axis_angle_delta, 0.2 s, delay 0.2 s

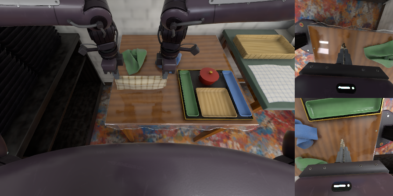R 478 -80 835, 0 0 -100, -100 2 0, 2. L 479 141 832, -1 0 -100, 100 -1 -1, 2. Base. Head 0 60. Camera 122 0 1249, 50 0 -87, 0 -100 0

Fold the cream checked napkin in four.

right position: 0.0 -0.1 -0.1; rotation: -1.00 -0.04 0.07 0.2; gripper: 0.4
left position: 0.0 0.1 -0.1; rotation: 0.92 -0.26 0.30 0.2; gripper: 0.4
